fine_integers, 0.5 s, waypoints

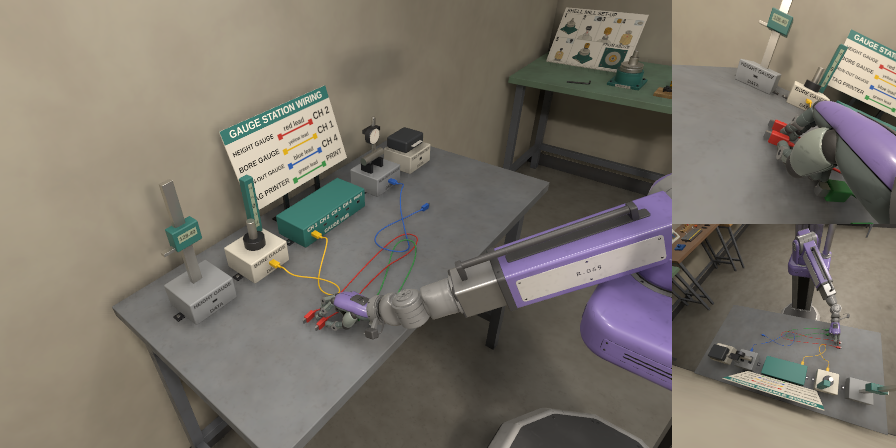R 623 378 854, 41 29 -87, 91 -8 40, 16, tips 19 56 114, 21 86 123, 4 88 123, -8 25 74, -19 28 73. Base. Camera 64 926 1720, 56 -59 -58, -76 -65 -6
62288,37849,85450,21115,20697,7815,1581,1851,5588,11403,2062,8578,12322,400,8759,12305,-802,2549,7448,-1879,2832,7326,0,0,0

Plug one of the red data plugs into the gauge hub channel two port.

62293,37844,85460,21120,20697,7809,0,1837,5601,11421,2057,5794,12054,404,6315,12307,-796,2594,7671,-1621,2879,7226,1,-15,0
